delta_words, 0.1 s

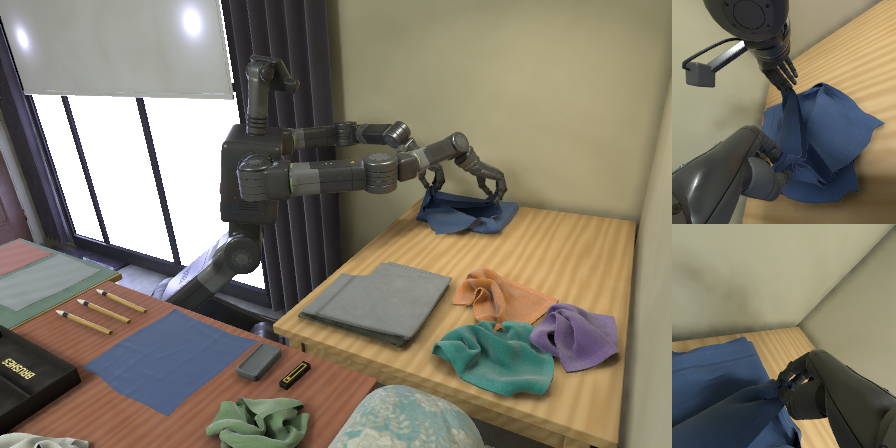R 460 545 1390, 13 99 -1, 99 -13 -3, 0, tips 16 54 118, 24 62 126, 3 56 123, -13 53 121, -27 55 109. L 288 545 1500, 4 100 0, -98 4 19, 1, tips 13 -44 122, 16 -60 125, 5 -60 125, -13 -56 122, -27 -57 109. Base. Camera 1413, -3 40 92, 100 7 0

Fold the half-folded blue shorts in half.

R left 12 up 28 near 20 cw 2 tipleft 1t505524484i495474488m501492496r500500500l500500500 L left 12 up 27 near 20 cw 1 tipright 1 close 1t508467479i504523490m500511495r500501500l500500500
